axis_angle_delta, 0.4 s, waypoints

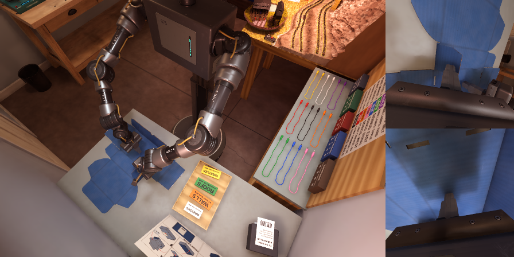R 533 -10 17, -1 27 -96, -100 -4 0, 0. L 615 98 59, 17 -44 -88, -8 -90 43, 0. Base. Camera 663 537 1088, -36 -32 -88, -63 78 -3

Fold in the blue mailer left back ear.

right position: -0.1 0.1 -0.8; rotation: 0.40 0.91 0.11 0.3
left position: 0.1 -2.9 -3.5; rotation: 0.57 -0.81 0.14 3.6
base: 0.0 0.0 0.0
